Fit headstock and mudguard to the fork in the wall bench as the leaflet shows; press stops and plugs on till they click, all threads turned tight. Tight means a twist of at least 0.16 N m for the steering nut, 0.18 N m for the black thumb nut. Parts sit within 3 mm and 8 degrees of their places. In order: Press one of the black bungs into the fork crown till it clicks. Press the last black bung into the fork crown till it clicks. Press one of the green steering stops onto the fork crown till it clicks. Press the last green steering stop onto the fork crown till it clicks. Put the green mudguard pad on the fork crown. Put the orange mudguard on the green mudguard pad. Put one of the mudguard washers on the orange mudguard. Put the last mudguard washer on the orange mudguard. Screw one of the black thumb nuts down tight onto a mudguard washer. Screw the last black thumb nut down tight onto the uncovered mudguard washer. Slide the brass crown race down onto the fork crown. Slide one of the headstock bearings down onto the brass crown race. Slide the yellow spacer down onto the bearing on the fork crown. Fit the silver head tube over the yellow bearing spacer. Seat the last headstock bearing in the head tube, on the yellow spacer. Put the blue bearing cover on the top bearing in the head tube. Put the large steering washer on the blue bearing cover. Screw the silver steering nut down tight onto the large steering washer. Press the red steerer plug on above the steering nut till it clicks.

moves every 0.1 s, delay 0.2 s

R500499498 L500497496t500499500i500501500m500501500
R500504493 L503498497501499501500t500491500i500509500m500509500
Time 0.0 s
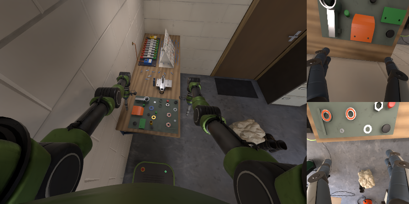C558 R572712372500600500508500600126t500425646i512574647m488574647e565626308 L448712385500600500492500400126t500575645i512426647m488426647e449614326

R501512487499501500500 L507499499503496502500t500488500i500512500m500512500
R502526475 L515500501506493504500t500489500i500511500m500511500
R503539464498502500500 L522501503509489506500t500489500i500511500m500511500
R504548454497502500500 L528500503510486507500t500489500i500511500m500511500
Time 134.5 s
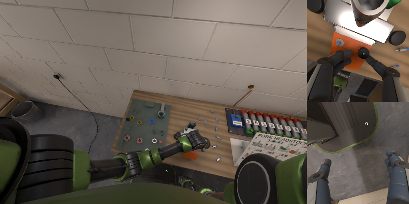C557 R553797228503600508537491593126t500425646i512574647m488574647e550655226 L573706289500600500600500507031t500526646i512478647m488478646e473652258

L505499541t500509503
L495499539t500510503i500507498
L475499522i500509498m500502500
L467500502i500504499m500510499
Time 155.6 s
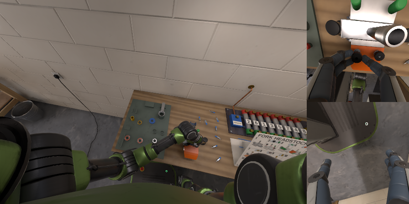C557 R553797228503600508537491593126t500425646i512574647m488574647e551655226 L562702296498600500598502480017t500516646i512481647m488484646e469654260

hold
L499504499
L499508499
L499509499
L500508499
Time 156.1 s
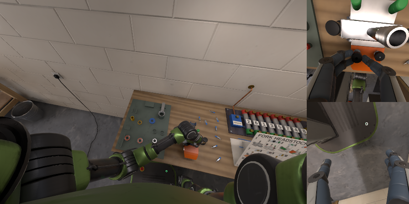C557 R553797228503600508537491593126t500425646i512574647m488574647e551655226 L562703296498600499598502480017t500516646i512481647m488484646e469654260

hold
hold
hold
hold
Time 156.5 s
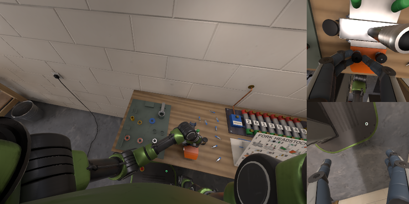C557 R553797228503600508537491593126t500425646i512574647m488574647e551655226 L562706296498600499598502480017t500516646i512481647m488484646e469654260

L492500502t500493498i500508498m500504499
L486500502500500499500t500498499i500503499m500501499
L479500496t500501500i500499500m500499500
L478500487500500499500t500500499i500496500m500496500
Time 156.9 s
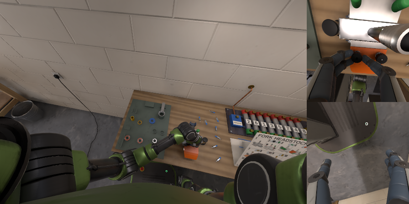C557 R553797228503600508537491593126t500425646i512574647m488574647e551655226 L562706296498600499598502480017t500517646i512481647m488484646e469654260

L497501478t500498499i500494501m500495501
L518502476t500496498i500494500m500495500
L525501494i500498500m500497500
L522499515t500501499m500498500
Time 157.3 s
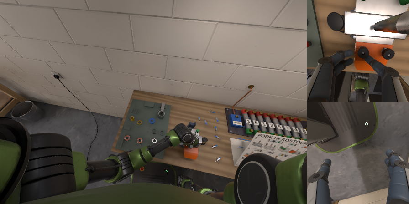C557 R553797229503600508537491593126t500425646i512574647m488574647e551655226 L558706292500600499598500480026t500523646i512479647m488482646e464655258

L516499533
L512499541501500499500t500501500i500506499
L492499532i500510498m500499500
L473499520i500508498m500507499
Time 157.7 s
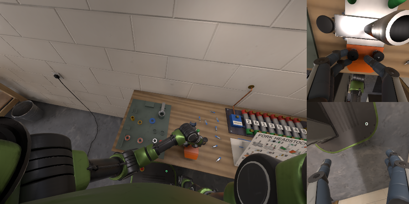C557 R554797229503600508537491593126t500425646i512574647m488574647e551655227 L564706294499600499598501480031t500523645i512470648m488479646e470653260

L471500499i500502499m500510498
L480500482i500499500m500504499
L486499473m500501500
L488500468
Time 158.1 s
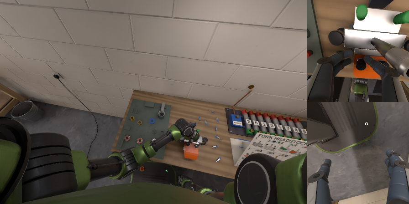C558 R553797228503600508537491593126t500425646i512574647m488574647e551655226 L559706301500600500598500480028t500523646i512480646m488479646e468654261

L503501466t500493499m500499501
L521501472t500490498
L527500493t500491498
L522499516t500498499
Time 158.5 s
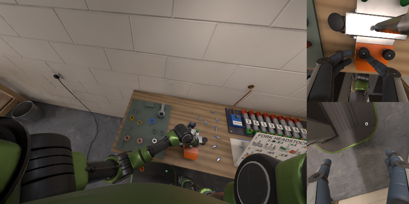C557 R553797228503600508537491593126t500425646i512574647m488574647e551655226 L557706293500600500598500480033t500528647i512478646m488479646e463655257

L516500534t500501500
L512499541i500506500
L492499532i500510499
L473499519i500507499
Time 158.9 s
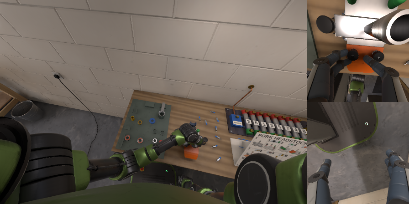C557 R554797229503600508537491593126t500425646i512574647m488574647e552655227 L565706296499600499598501480032t500522645i512471648m488475647e470654260

L470500498i500502499m500510497
L479500482m500504499
L486499473i500499500m500501499
L488500468m500499500
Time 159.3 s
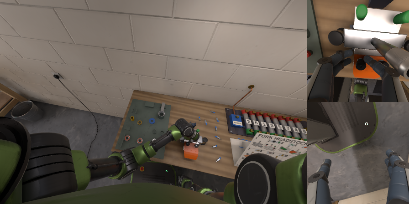C558 R553797228503600508537491593126t500425646i512574647m488574647e551655226 L559706301500600500598500480028t500523645i512479646m488478646e468654261

L503501466t500492499
L521501472t500489498
L527500493t500491498
L522499516t500498499
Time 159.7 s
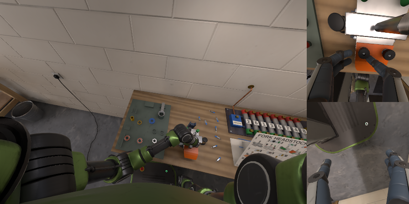C557 R553797228503600508537491593126t500425646i512574647m488574647e551655226 L557706293500600500598500480033t500528646i512479646m488478646e463655257

L516500534t500501500
L512499541
L493499532i500510498
L473499519t500501501m500507500
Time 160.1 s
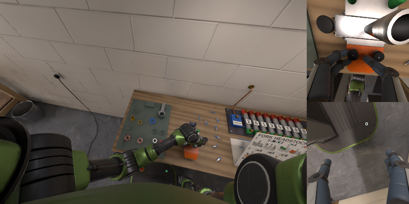C557 R554797229503600508537491593126t500425646i512574647m488574647e552655227 L564706294499600500598501480030t500521645i512470648m488478646e470654260

L470500498i500502500m500510499
L479500482i500499500m500504499
L486499473m500501500
L488500468t500498499
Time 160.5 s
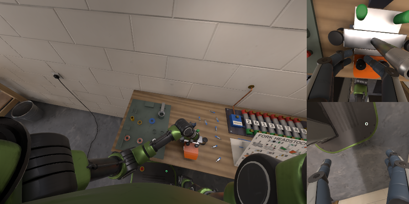C557 R553797228503600508537491593126t500425646i512574647m488574647e551655226 L559706301500600500598500480028t500523646i512479646m488478647e468654261

L503501466t500493498
L521501472t500489497
L527500493t500491498
L522500516t500498500
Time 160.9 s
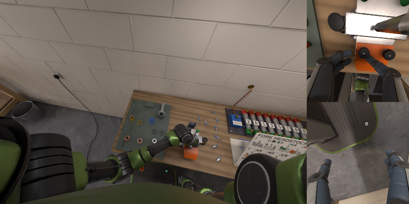C557 R553797229503600508537491593126t500425646i512574647m488574647e551655226 L558706292500600500598500480031t500526646i512478646m488478647e463655257

L516500534t500501501
L512499541i500506500
L493499532i500510499
L473499519i500507499
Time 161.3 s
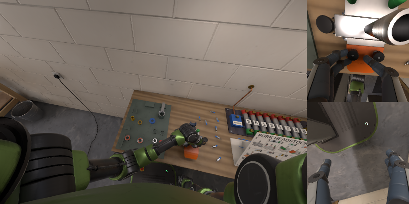C557 R554797229503600508537491593126t500425646i512574647m488574647e552655227 L565706296499600499598501480032t500522645i512471648m488475647e470654260

L470500498t500501500i500502500m500510498
L480500483m500504499
L493499481i500499500m500501500
L498500484t500498499
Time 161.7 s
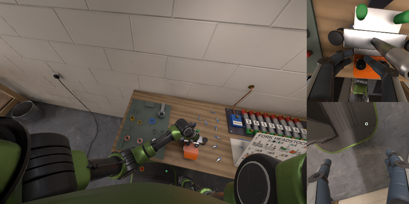C558 R553797228503600508537491593126t500425646i512574647m488574647e551655226 L559706301500600500598500480028t500523646i512479647m488478647e468654261

Lt500494498m500499500
Lt500492498
Lt500491498
Lt500490498
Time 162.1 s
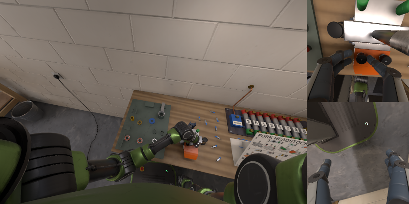C557 R553797228503600508537491593126t500425646i512574647m488574647e551655226 L559706297500600500598500480033t500529646i512479647m488478647e465654259

Lt500489498
L494500496t500489497
L487500489t500488497
L490500481t500487497
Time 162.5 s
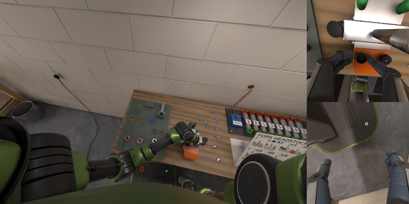C557 R553797228503600508537491593126t500425646i512574647m488574647e551655226 L559706297500600500598500480033t500528646i512479647m488478647e465654259

L508500475t500486496
L523500481t500485496
L526499501t500491497
L520500522t500504501
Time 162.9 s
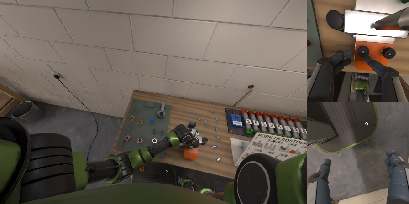C557 R553797229503600508537491593126t500425646i512574647m488574647e551655226 L558706292500600500598500480023t500519644i512479647m488478647e463655257

L516500537t500508503
L508499539
L485499528i500509498
L471499513t500502500m500510498
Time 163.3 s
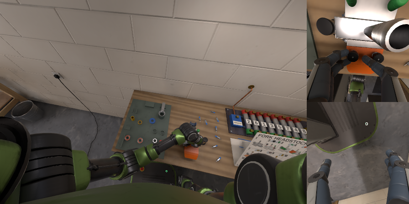C557 R554797229503600508537491593126t500425646i512574647m488574647e552655227 L565706295499600500598501480027t500518644i512471648m488477647e471653261

L473500493i500501500m500509498
L482500478t500501500m500503500
L486499471m500500501
L491501467m500499500
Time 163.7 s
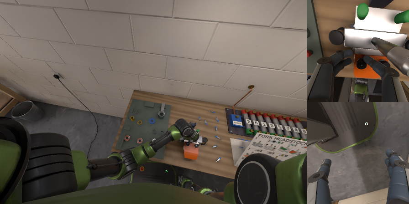C557 R553797228503600508537491593126t500425646i512574647m488574647e551655226 L559706300500600500598500480028t500524646i512479646m488479646e468654260

L509501467t500491498m500499500
L524501477t500489498
L526499500t500494499
L519500522t500499500
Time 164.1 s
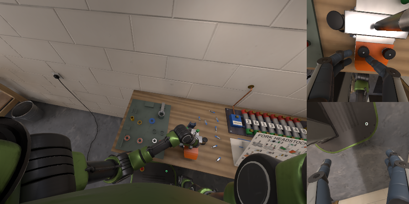C557 R553797229503600508537491593126t500425646i512574647m488574647e551655226 L557706293500600500598500480031t500527646i512478647m488479646e463655257

L516499537t500502500
L508499540
L486499528i500510498
L471499513m500509498
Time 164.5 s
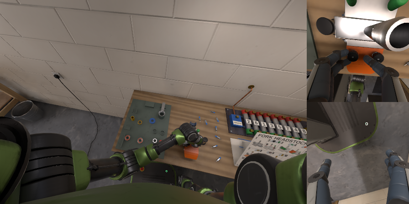C557 R554797229503600508537491593126t500425646i512574647m488574647e552655227 L565706296499600499598501480032t500522645i512473648m488473647e471653261

L472500493i500501499m500509498
L482500479i500499500m500503499
L486499472
L491501467t500496500m500499501
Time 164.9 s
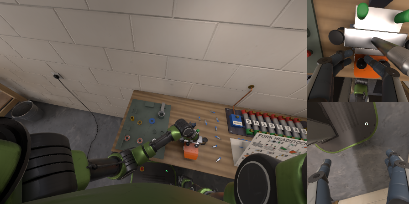C557 R553797228503600508537491593126t500425646i512574647m488574647e551655226 L559706300500600500598500480029t500525645i512479646m488479646e467654260

L509501467t500491499
L524501476t500489498
L526499500
L519499522t500499500
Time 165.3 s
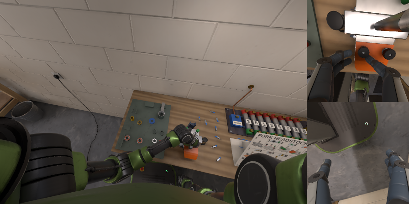C557 R553797229503600508537491593126t500425646i512574647m488574647e551655226 L558706292500600500598500480029t500524646i512478646m488478647e463655257

L516499537t500502501
L508499541i500507499
L486499529t500501500i500510498
L472498517m500507498
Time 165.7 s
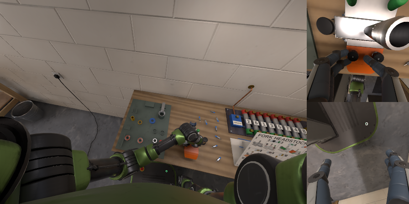C557 R554797229503600508537491593126t500425646i512574647m488574647e552656227 L565706296499600499598501480031t500521645i512472648m488475648e471653261

L473500494i500502500m500509498
L482500479i500499500m500503499
L486499471m500501500
L491501466m500499500
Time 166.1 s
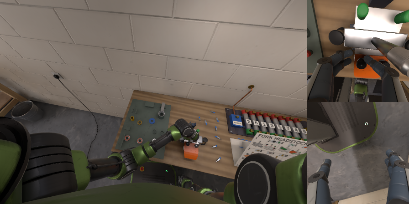C558 R553797228503600508537491593126t500425646i512574647m488574647e551655226 L559706300500600500598500480028t500524646i512479646m488478646e467654260

L508501464t500493498
L523501476t500489498
L526499500
L520500522t500499500
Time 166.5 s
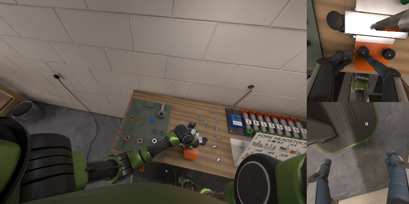C557 R553797229503600508537491593126t500425646i512574647m488574647e551655226 L558706292500600500598500480030t500525646i512478646m488478646e463655257

L516500537i500501500
L508499541i500507499
L485499529t500501500i500510498
L471498516m500508499
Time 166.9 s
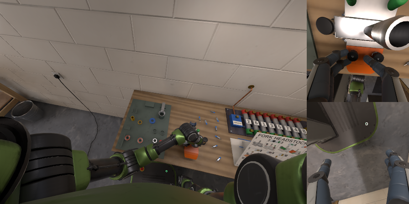C557 R554797229503600508537491593126t500425646i512574647m488574647e552656227 L565707296499600499598501480031t500521645i512471648m488475647e471653261

L473500494i500502500m500509499
L487500481i500499500m500503499
L503499480
L509500482t500498500m500499500
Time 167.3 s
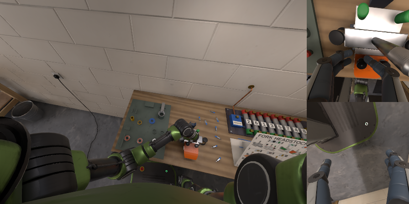C558 R553797228503600508537491593126t500425646i512574647m488574647e551655226 L559706300500600500598500480028t500524645i512479646m488479647e467654260

L508500488t500496499
Lt500496499
Lt500498499
Lt500500501
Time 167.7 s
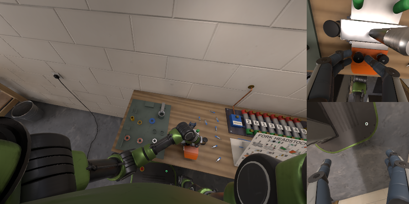C557 R553797228503600508537491593126t500425646i512574647m488574647e551655226 L561706296500600500598500480029t500524646i512478646m488479646e467654259

Lt500501500
hold
Lt500495500i500504500m500505500
Lt500496500
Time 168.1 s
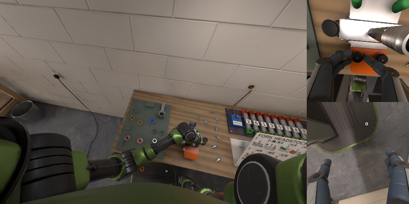C557 R553797228503600508537491593126t500425646i512574647m488574647e551655226 L562706296500600500598500480028t500523646i512478646m488478647e468654260

Lt500496500m500505500
Lt500495500i500504500m500505500
Lt500501500i500504500m500505500
Lt500497499i500502500m500502499
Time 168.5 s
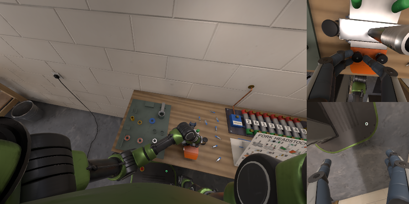C557 R553797229503600508537491593126t500425646i512574647m488574647e551655226 L562706296500600500598500480021t500520645i512481646m488482647e468654260

Lt500485493i500511496m500512495
Lt500472486i500519491m500520490
L500500500500503500500t500468482i500524489m500524488
L499499500500509500500t500470483
L499499500500516500500
L499499499500521499500t500471484
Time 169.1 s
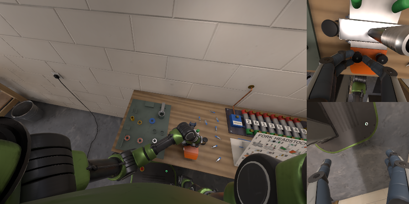C557 R553797228503600508537491593126t500425646i512574647m488574647e551655226 L562706296500600500598500479016t500517644i512483646m488485646e468654260

L499499499500524499500
L499499500500525499500
L499498500500525500500
L499498501500525500500i500525489m500521491
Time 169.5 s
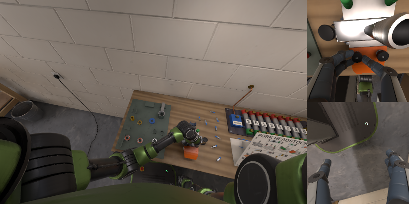C557 R553797229503600508537491593126t500425646i512574647m488574647e551655226 L562706296500600500594500465015t500517644i512483646m488486645e470653261

L500498501500523500500
L500499501499519499500
L500499501499515499500
L500499501500512499500
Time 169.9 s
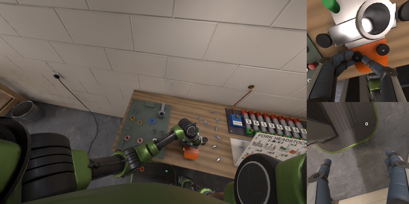C557 R553797229503600508537491593126t500425646i512574647m488574647e551655226 L561706296500600500582501443014t500516644i512483646m488488645e473652263

L500499501500510500500
L500499501500509500500
L500498501500509500500
L501498501500509499500
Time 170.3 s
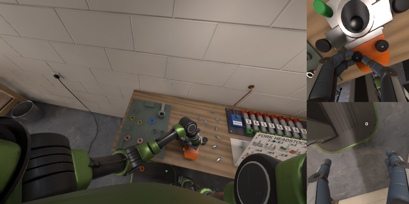C557 R553797229503600508537491593126t500425646i512574647m488574647e551655226 L561706296500600500571500430014t500516644i512483646m488488645e474652265

L501498501500509499500
L501499501500509499500
L501499501500509500500
L501499501500510500500t500472485i500526487
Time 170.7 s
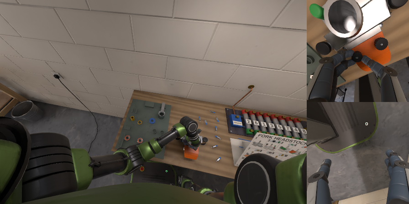C557 R553797229503600508537491593126t500425646i512574647m488574647e551655226 L561706296500600500566500425014t500516644i512482646m488488645e476651266

L501499501500510500500
L501498501500510499500
L501498501500509499500
L501498501500509499500
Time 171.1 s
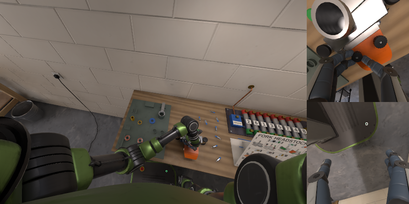C557 R553797229503600508537491593126t500425646i512574647m488574647e551655226 L561706296499600500558500419014t500516644i512482646m488488645e477650266

L500500500500500500500
hold
hold
hold
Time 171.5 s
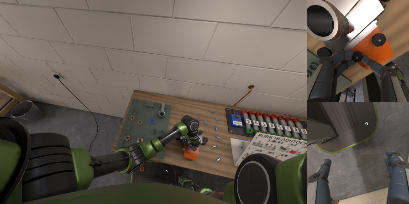C557 R553797229503600508537491593126t500425646i512574647m488574647e551655226 L561706296500600500552500415014t500516644i512482646m488489645e478650267

hold
L500494500t500474487i500524489m500517492
L500489500t500488495i500511496m500508497
L500488500t500501500i500500501m500499500
